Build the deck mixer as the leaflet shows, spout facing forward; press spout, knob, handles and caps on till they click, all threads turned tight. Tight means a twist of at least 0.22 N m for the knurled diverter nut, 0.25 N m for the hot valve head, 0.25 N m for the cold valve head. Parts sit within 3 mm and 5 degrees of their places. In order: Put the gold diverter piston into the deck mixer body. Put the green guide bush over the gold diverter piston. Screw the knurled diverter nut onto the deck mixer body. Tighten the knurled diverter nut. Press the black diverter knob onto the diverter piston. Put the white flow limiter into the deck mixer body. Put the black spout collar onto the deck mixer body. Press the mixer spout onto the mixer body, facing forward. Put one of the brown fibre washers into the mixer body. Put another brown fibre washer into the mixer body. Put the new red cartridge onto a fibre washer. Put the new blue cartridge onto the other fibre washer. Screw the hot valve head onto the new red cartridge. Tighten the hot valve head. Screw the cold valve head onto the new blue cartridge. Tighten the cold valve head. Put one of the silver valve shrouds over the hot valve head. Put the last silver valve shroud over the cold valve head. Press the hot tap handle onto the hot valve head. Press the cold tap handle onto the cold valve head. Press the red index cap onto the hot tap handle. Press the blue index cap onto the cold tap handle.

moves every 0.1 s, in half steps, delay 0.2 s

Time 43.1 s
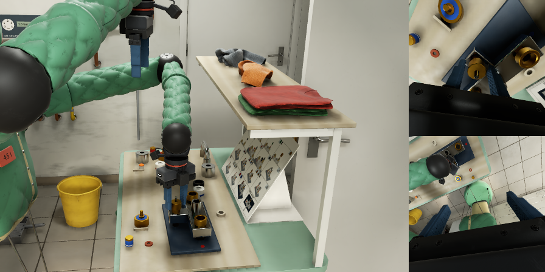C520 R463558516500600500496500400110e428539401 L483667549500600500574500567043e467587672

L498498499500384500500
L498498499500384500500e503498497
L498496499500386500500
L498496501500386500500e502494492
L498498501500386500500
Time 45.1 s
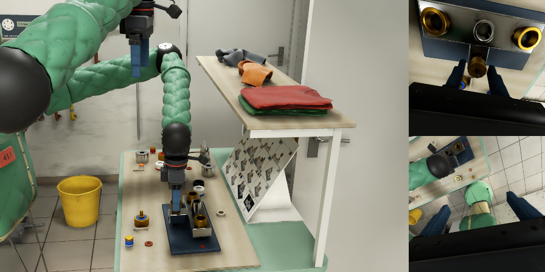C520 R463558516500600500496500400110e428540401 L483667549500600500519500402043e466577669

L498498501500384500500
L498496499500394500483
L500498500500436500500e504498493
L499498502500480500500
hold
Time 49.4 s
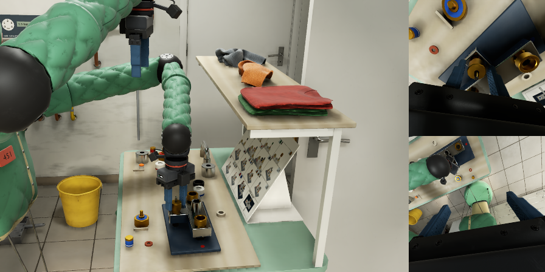C520 R463558516500600500496500400110e428539401 L483668549500600500567500574043e467586672

L498496501500386500500
L498496501500384500500e503500497
L498496501500386500500
L498498499500388500500e504496495
L498500499500384500500
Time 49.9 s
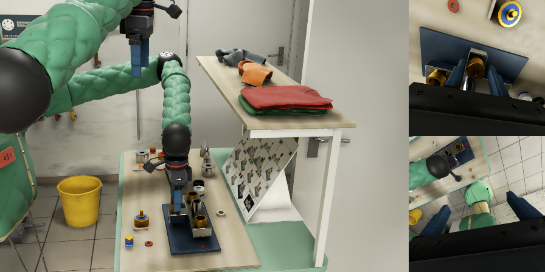C520 R463558516500600500496500400110e428540401 L483668549500600500469500595043e466585671

L500496500500386500500e502494492
L498498501500386500500
L498496501500384500500e502494492
L498496501500386500500
L498496499500384500500e504496495
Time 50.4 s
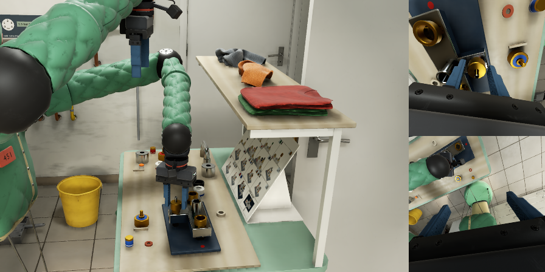C520 R463558516500600500496500400110e428540401 L483668549500600500402500521043e466582671

L498498499500384500500
L498498499500386500500e503492490
L498500501500384500500
L498496501500384500500e502494494
L498496501500386500500
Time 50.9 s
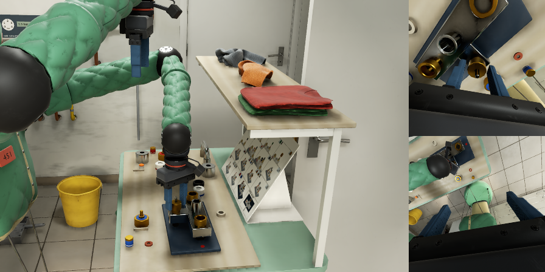C520 R463558516500600500496500400110e428539401 L483668549500600500432500427043e466579670

L498496501500384500500e502492492
L498498501498384499500
L498496499498386499500e502494494
L498498501500386500500
L498498501500386500500e503492488
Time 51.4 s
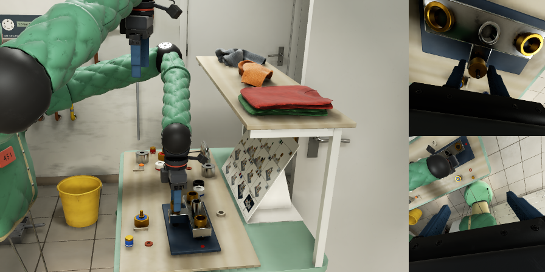C520 R463558516500600500496500400110e428540401 L483668549500600500530500405043e466576669

L498498501500392500483
L498496499500432500500
L498498499500480500500
L498498501
hold
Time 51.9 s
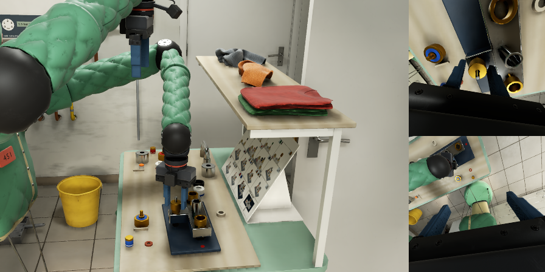C520 R463558516500600500496500400110e428540401 L483668549500600500593500464035e466573668

hold
L498498501500502500491
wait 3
L495498503500546500500
L495498503500592500500e504518501
L495498503500614500500
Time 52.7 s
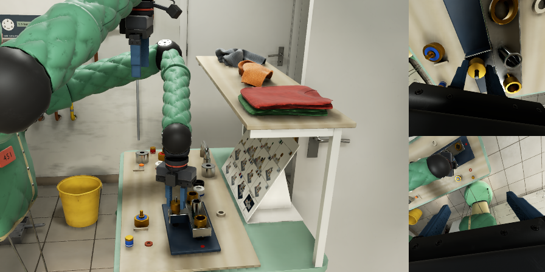C520 R463558516500600500496500400110e428539401 L483668549500600500593500464033e466573668

L495498503500616500500e504516499
L495498503500616500500
L495498503500614500500e504518499
L495498503500614500500
L495498503500614500500e504518499
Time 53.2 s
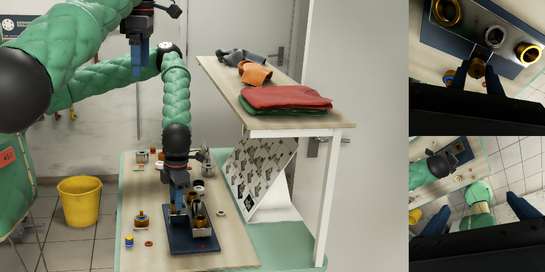C520 R463558516500600500496500400110e428539401 L483668549500600500527500404033e466576669

L495498503500616500500
L495498503500616500500e504518499
L495498503500616500500
L495498503500610500500e504516499
L495498503500578500500
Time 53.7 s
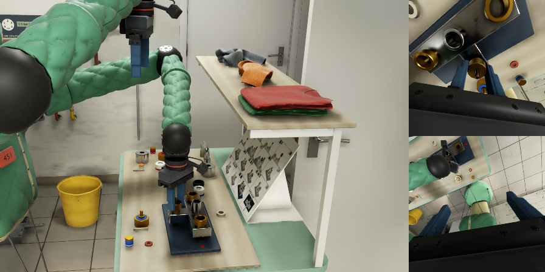C520 R463558516500600500496500400110e428539401 L483668549500600500433500426033e466579670

L495498503500548500500
L497498503500530500500
L497498503500526500500
L497498503500526500500
L497498503500526500500
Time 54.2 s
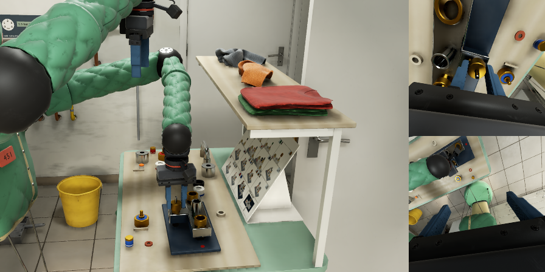C520 R463558516500600500496500400110e428539401 L483668549500600500402500480033e466581670

L497498503500524500500
L497498503500524500500e502500494
L497498503501524498500
L497498503501526498500
L497498503501526498500
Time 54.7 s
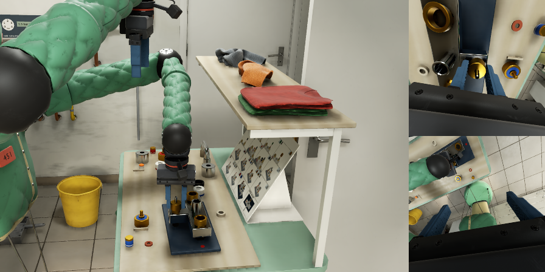C520 R463558516500600500496500400110e428540401 L483668549500600500400500501033e466582670

L497498503501526498500
L497498503501520498500
L498498501500498500500
hold
hold
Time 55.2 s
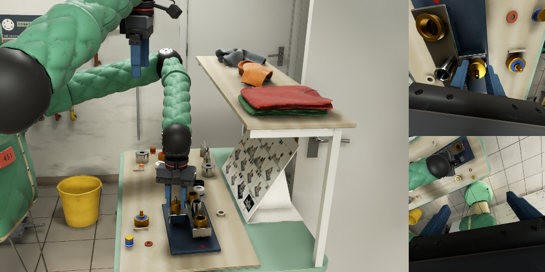C520 R463558516500600500496500400110e428540401 L483668549500600500402500520033e466582671

hold
hold
L498498501500498500510
hold
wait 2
L498494501
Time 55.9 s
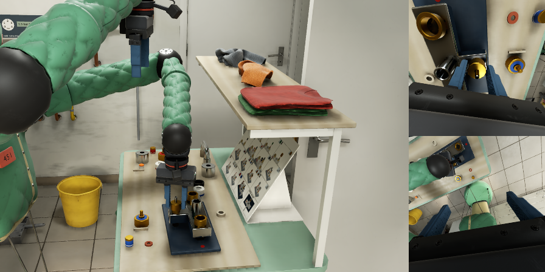C520 R463558516500600500496500400110e428540401 L483668549500600500401500517043e466582671

L498482501
L498468501
L500456500
L498450506500498500493e493480504
L498466543500490500500e475488536
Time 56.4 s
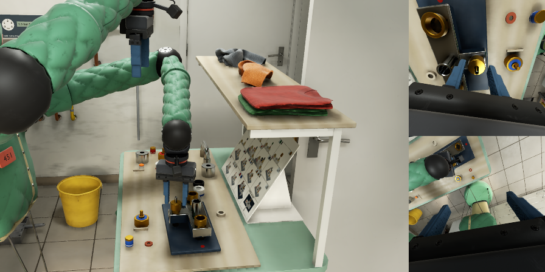C520 R463558516500600500496500400110e428540401 L483664549500600500401500516043e466581671

L497488587500480500500e453504574
L498506620500468500500e435516600
L497512630500458500500e425522605
L498512629500454500500e424528596
L498512627500454500500e419530591
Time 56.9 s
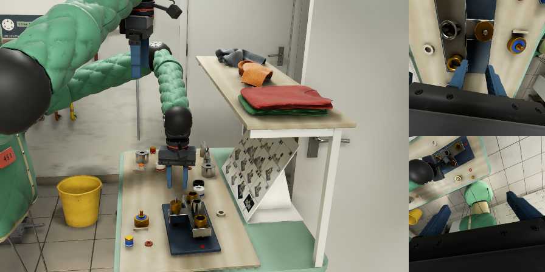C520 R463558516500600500496500400110e428540401 L484660568500600499400500499036e456578685

L500514627500452500500e414530587
L498514627502452501500e412528580
L498514627502454501500e409530575
L498514627502452501500e409532567
L498514627500452500500e407534562
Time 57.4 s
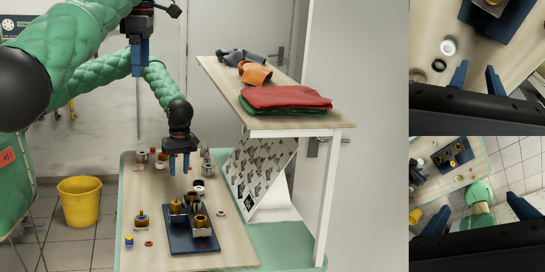C520 R463558516500600500496500400110e428540401 L484664601500600499410500457036e432585711

L500514627500452500500e406534556
L498514627502454501500e408532550
L498516627502454501500e415536540
L499514623502454499500e419532535
L499514625502452499500e423528527
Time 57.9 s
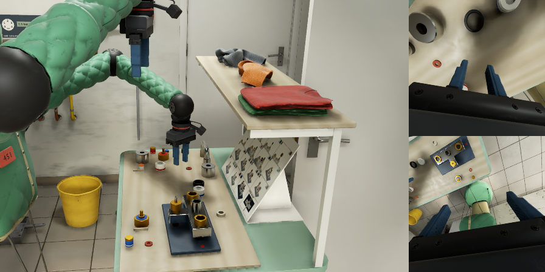C520 R463558516500600500496500400110e428540401 L484668635500600499436499423036e404594729

L497514624502452501500e429528523
L498514627500454500500e432530520
L500514629500452500500e435524516
L498516627502452501500
L499516625502452501500
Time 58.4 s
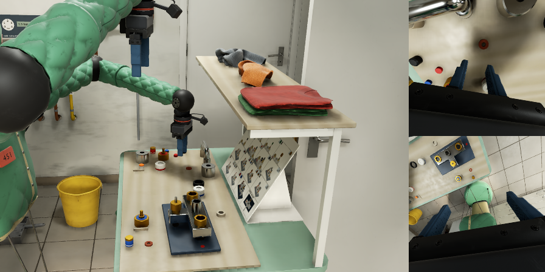C520 R463558516500600500496500400110e428540401 L485674672500600499478499403036e377603738

L498514622502454499500
L497510601502466499500
L497508580500478500500
L500502544500490500500
L500498515
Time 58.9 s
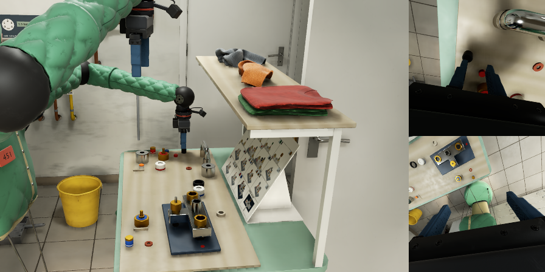C520 R463558516500600500496500400110e428540401 L485678699500600500511500401036e366608740

hold
hold
hold
hold
hold
L497494497
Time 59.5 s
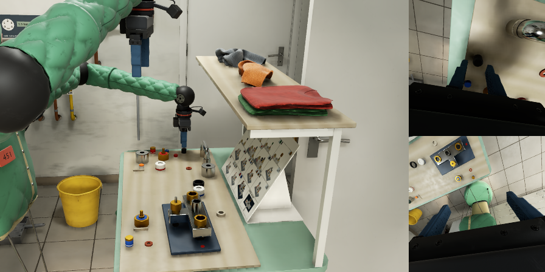C520 R463558516500600500496500400110e428540401 L485678703500600500514500401036e364608740

hold
hold
L499496498
hold
L501502498
L503514497
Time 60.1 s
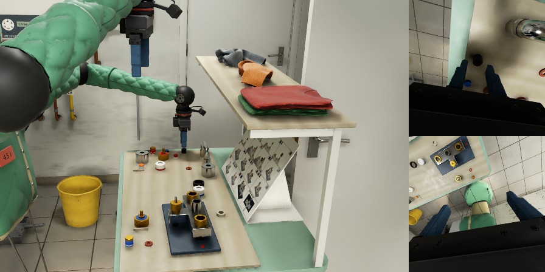C520 R463558516500600500496500400110e428540401 L485678703500600500514500401036e364608740

L503526497
L501530496
L499526498
L496514499
L496504499
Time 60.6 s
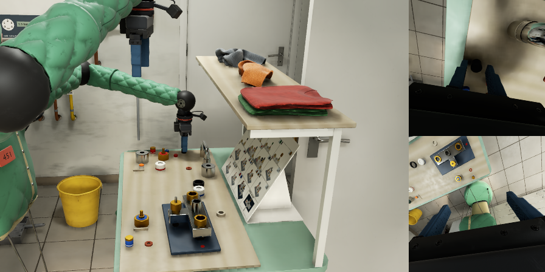C520 R463558516500600500496500400110e428540401 L486684702500600500514500401036e366608740

hold
L499496498502500501500
L499496498502500501476
hold
hold
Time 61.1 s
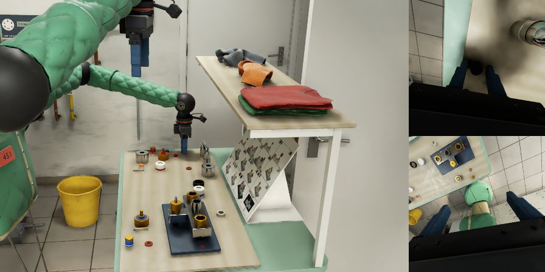C520 R463558516500600500496500400110e428540401 L486686702500600500514500401036e366608740

hold
hold
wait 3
L498480499
L498466491
L498468456
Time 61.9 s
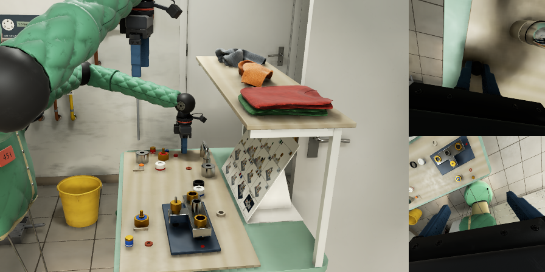C520 R463558516500600500496500400110e428540401 L486686702500600500514500401020e367608740

L498476416
L498478387
Re510502509 L498474372e564476489
L498472366e573472486
L498470364e580466482
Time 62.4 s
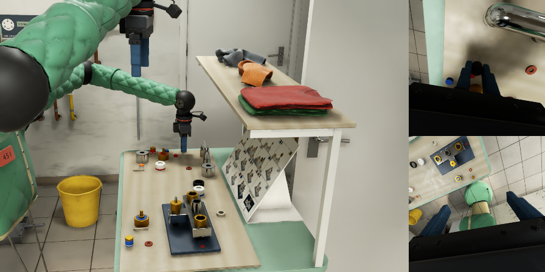C520 R463558516500600500496500400110e428540401 L485679688500600501514501401020e371607739

L495472369
L497470370498500499500
L497472370
L497472368
L497470370e605462454
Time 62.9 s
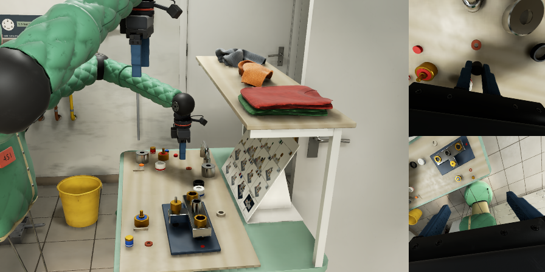C520 R463558516500600500496500400110e428540401 L485673654500600501514501401020e390599735

L497470370e608456446
L498470372
L498472370
L497472370e606464429
L497470368e607460419
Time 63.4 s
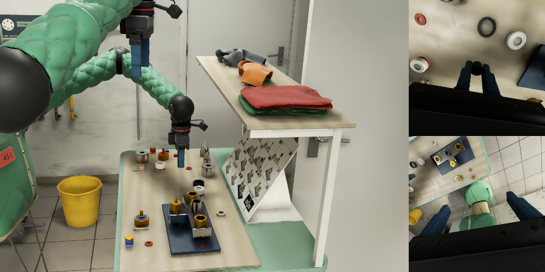C520 R463558516500600500496500400110e428540401 L484666620500600501514501401020e415590723

L498470372e603466413
L497472370e600472406
L497474368e598474400
L497474370e591476395
L496476372e584476391
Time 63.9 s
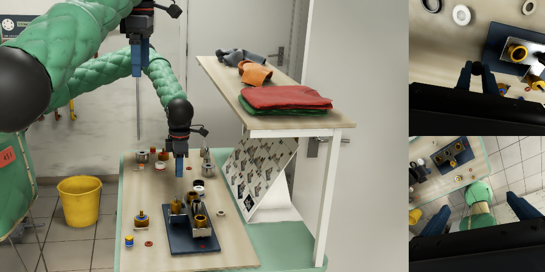C520 R463558516500600500496500400110e428540401 L484660586500600501514501401020e441580702

L495480374e579482388
L497490397e563494406
L497498424e546502430
L497502462e525508464
Le510508488
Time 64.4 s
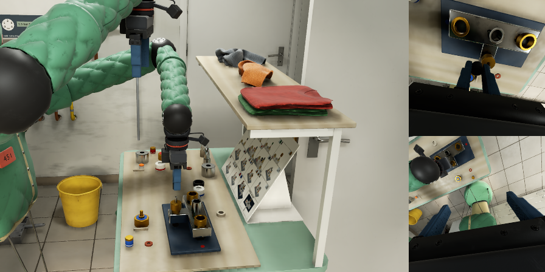C520 R463558516500600500496500400110e428540401 L484655554500600501514501401020e461573675

hold
hold
hold
hold
hold
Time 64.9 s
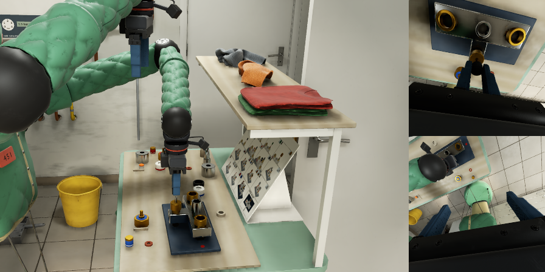C520 R463558516500600500496500400110e428540401 L483656549500600500514500401020e464573671

L499498502
hold
L497498503
hold
hold
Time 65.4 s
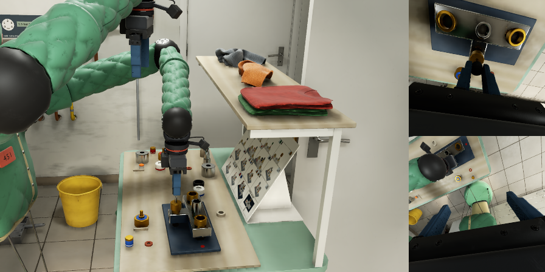C520 R463558516500600500496500400110e428540401 L484656549500600500514500401020e464573671

L500504500
L501512498
L498516499
L498512499
L498512501
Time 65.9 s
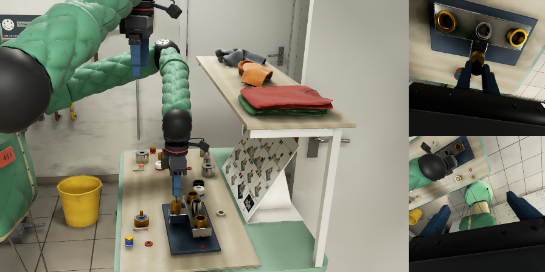C520 R463558516500600500496500400110e428540401 L484657549500600500514500401020e464574671

L499514502
L499516502
L499516502
L498520501
L498528501
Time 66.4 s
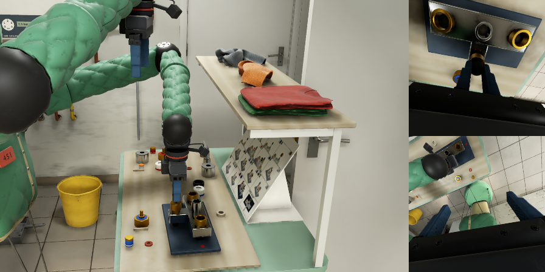C520 R463558516500600500496500400110e428540401 L484661549500600500514500401020e465576670

L499530502
hold
hold
hold
L499512504
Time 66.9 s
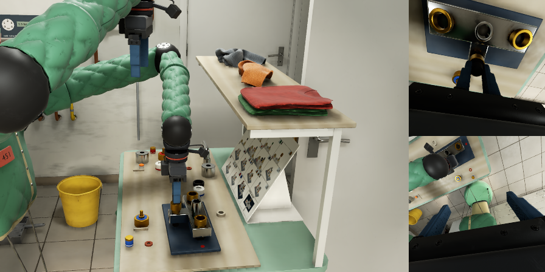C520 R463558516500600500496500400110e428540401 L484662549500600500514500401021e465577670

L497502503500500500511e501500498
L497500503
L498498501
L496494501
L496490501
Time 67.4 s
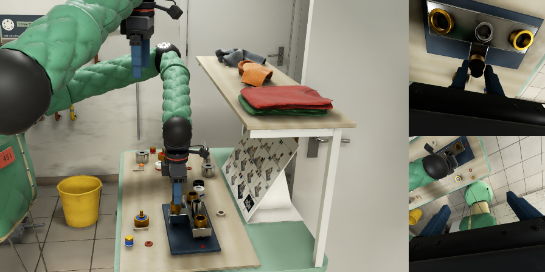C520 R464558516499600500496500400110e428540401 L484663549500600500514500401031e465577670

L496474501
L496458507
L485456537500500500503
L472464573e454494570
L461484603e437506594
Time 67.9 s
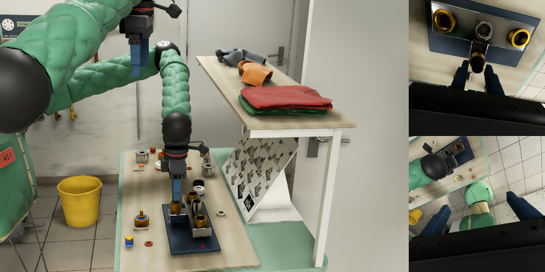C520 R463558516500600500496500400110e428540401 L483658550500600500514500401031e464575671

L456502616e428522602
L455514618e422532604
L457520617e414532602
L456522614e406536600
L456522616e400544594
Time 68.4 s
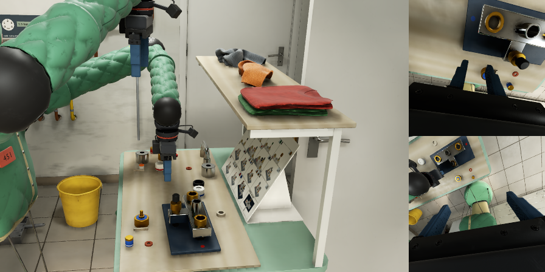C520 R463558516500600500496500400110e428540401 L474655575500600500514500401034e446576696

L456524614e392544591
L456526614e386548583
L456528614e379552577
L456530614e373556569
L457530612e370556558
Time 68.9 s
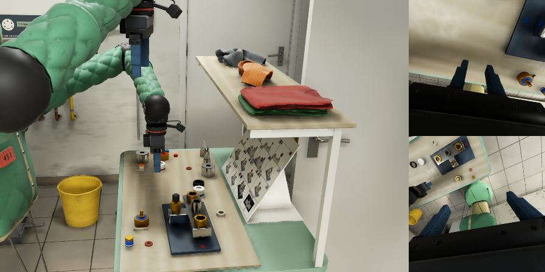C520 R463558516500600500496500400110e428540401 L464662606500600499514499401034e417587721

L457532612e364560552
L457532610e361556541
L457534612
L459532605
L464530594
